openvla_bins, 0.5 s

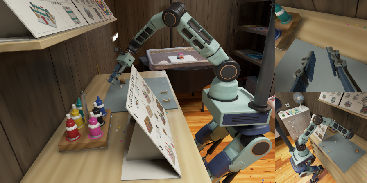R -153 -70 1119, -51 85 -14, -60 -23 76, 30. Base. Camera 1342, -7 -91 -40

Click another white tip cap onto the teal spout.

162 111 211 146 179 137 56 128 128 128
